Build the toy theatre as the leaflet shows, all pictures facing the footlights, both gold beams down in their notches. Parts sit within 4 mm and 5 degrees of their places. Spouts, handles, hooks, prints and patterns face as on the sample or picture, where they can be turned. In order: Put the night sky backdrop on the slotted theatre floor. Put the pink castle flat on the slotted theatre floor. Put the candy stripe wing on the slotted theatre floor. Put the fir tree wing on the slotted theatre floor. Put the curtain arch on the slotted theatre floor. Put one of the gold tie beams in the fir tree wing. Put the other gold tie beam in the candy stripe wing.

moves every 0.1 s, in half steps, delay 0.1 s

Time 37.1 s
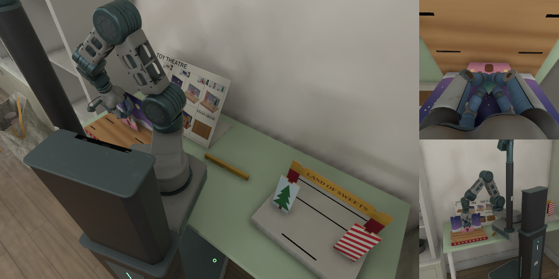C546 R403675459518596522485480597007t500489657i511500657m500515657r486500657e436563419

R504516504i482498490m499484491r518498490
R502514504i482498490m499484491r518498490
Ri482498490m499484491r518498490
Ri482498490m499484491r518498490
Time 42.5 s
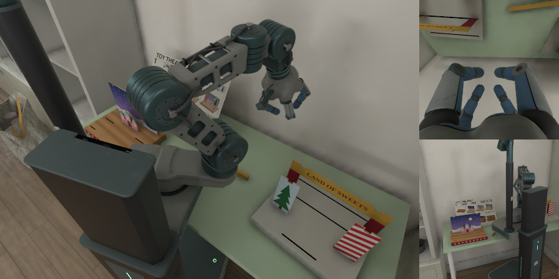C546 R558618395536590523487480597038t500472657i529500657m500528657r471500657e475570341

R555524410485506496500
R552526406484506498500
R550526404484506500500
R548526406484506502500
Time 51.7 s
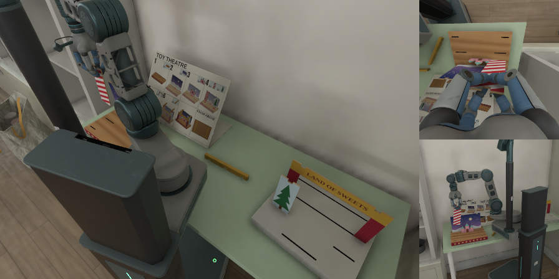C546 R386627464506600498487503599005t500489656i511500656m500512656r488500656e430559412

R457582531487502487500i471498478m499472481r529498480
R474566519491500493500i471498478m499472481r529498480
R487544509i471498478m499472481r529498480
R498520502i471498478m499472481r529498480
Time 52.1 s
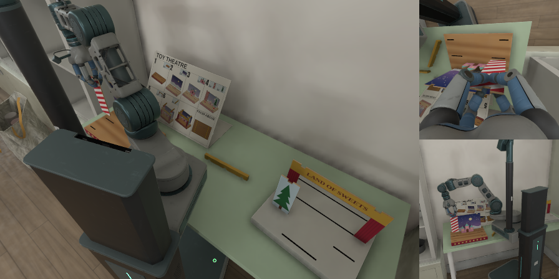C546 R376644470516598486489516598005t500489656i511500656m500512656r488500656e414568426

R500506500i471498478m499472481r529498480
R500502500i470498478m499472481r529498480
Ri470498478m499472481r529498480
Ri470498478m499472481r529498480
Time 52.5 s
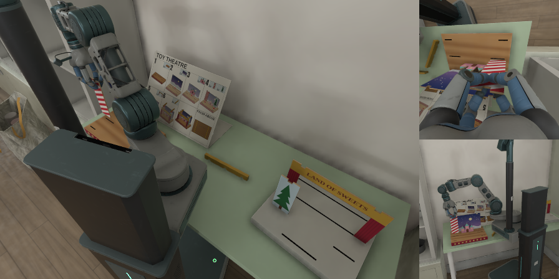C546 R376646470515598487489515598005t500489656i511500656m500512656r488500656e414569426

R502506500i470498478m499472481r529498480
R504516498i470498478m499472481r529498480
R506524497i470498477m499472481r529498480
R504526498i470498477m499472481r529498480
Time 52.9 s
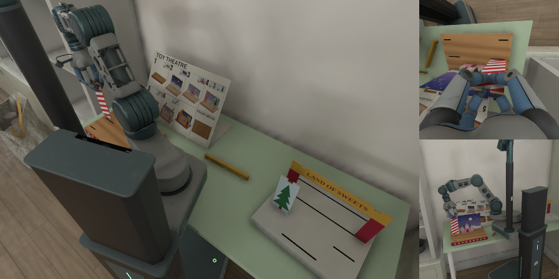C546 R377648470515598487489515598005t500489656i511500656m500512656r488500656e414569426

R502524500i470498477m499472481r529498480
R502522500i470498478m498472482r529498480
R502516500i470498478m498472482r529498480
R502512500i470498478m498472482r529498480
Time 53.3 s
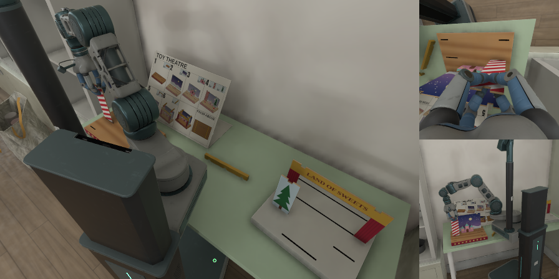C546 R377653470515598487489515598005t500489656i511500656m500512656r488500656e414569427

R500508500i470498478m498472481r529498480
R500508500i470498478m498472481r529497480
Ri470498478m498472481r529497480
Ri470498478m498472481r529497480
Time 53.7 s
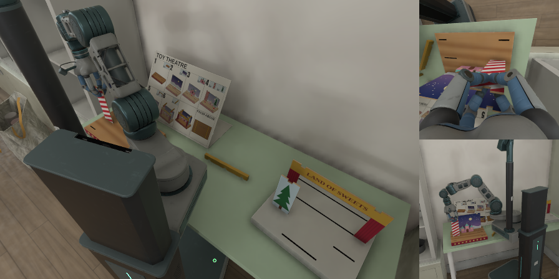C546 R377655470515598487489515598004t500489656i511500656m500512656r488500656e413569427

Ri470498477m498472481r529497480
Rt499518490i470498477m498472481r529497480
R500500500i470497477m498472481r529497480
R498504500i470497477m498472481r529497480
R498510500500500498500i470497478m498472481r529497480
R498516500i470497478m498472481r529497480
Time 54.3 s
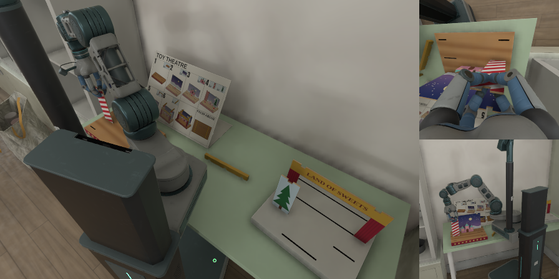C546 R377656470515598487489515598004t500489656i511500656m500512656r488500656e413570427

R496516500500500498500i470497478m498472481r529497480
R496512500i470497477m498472481r529497479
R498508500i470497477m498472481r529497479
R500504500i470497477m498472481r529497479
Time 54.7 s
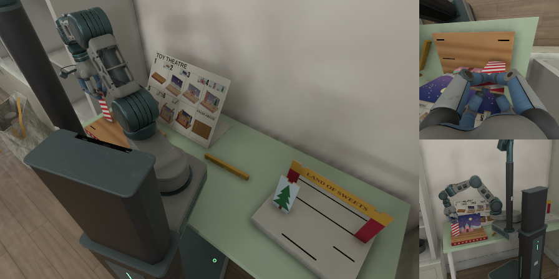C546 R376659470517598486489515598004t500489656i511500656m500512656r488500656e411571429

Ri470497477m498472481r529497480
Ri470497477m498472481r529497480
Ri470497477m498472481r529497480
Rt500514493i477498484m499479487r523498486
Rt500505498i492499495m499492496r508499496
Rt500499500i501500500m500501500r499500500
Rt500497500i503500500m500503500r497500500
Rt500495500i504500500m500505500r495500500
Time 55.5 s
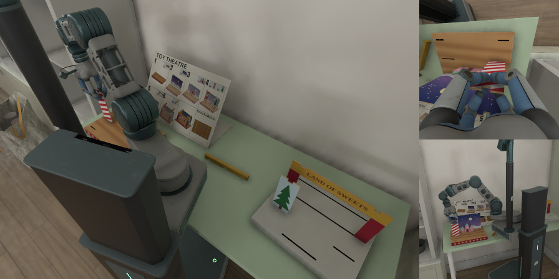C546 R376659470517598487489515598008t500487657i513500657m500514657r486500657e411571429

Rt500484500i515500500m500515500r485500500
Rt500483500i517500500m500517500r483500500
Rt500490500i511500500m500510500r490500500
R500500500t500498500m500503500r497500500
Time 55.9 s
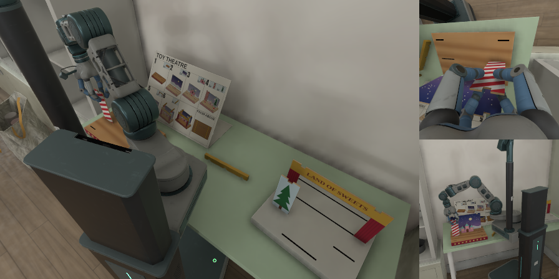C546 R376659470517598487489515598038t500471657i527500657m500528657r472500657e411571429

hold
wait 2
R502498500
R508486495
R513470491
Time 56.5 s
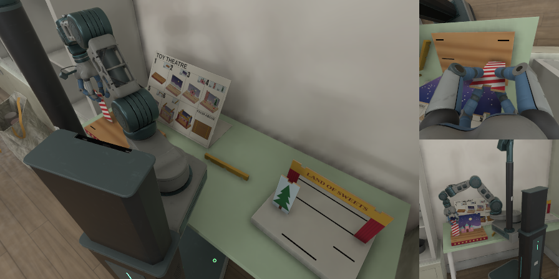C546 R377659470517598487489515598039t500471657i529500657m500529657r471500657e411571429

R522448481
R532430476502500498500
R550424474506500497500
R566428477510500499500
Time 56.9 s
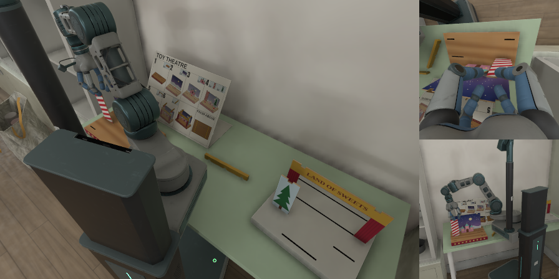C546 R382647466517598488489514598039t500471657i529500657m500529657r471500657e417566424

R587442485516500500500
R601454489522500498500
R610464492526500497500i499500501
R610472492528502497500
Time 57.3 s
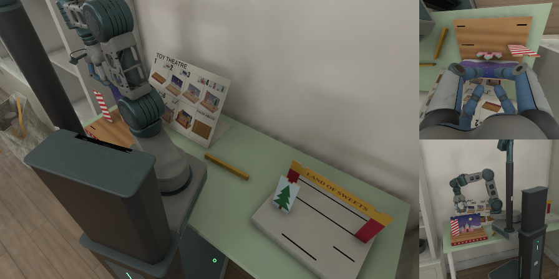C546 R401635463516599501489500599039t500471657i529500657m500529657r471500657e433559412

R612476494528502497500
R614476496526502497500
R614476496524502495500
R614476494522504496500e570522438
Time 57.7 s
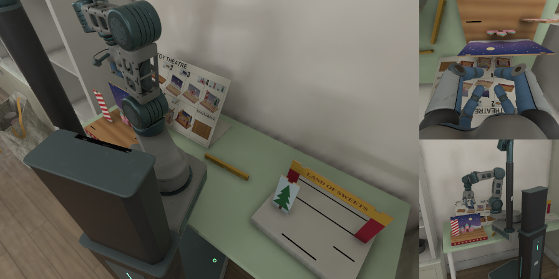C546 R425630463517596521490481598039t500471657i528500658m500529657r471500657e453558398

R612476492518504496500
R612474490516504496500
R612474490514506496500
R611474488511506495500
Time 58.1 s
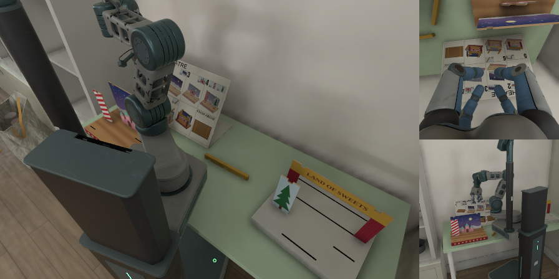C546 R449624461518593533492468594039t500471657i528500658m500529657r471500657e468564385

R611474484507508493500
R610476480505508493500
R606480478505508493500
R598482479503508494500
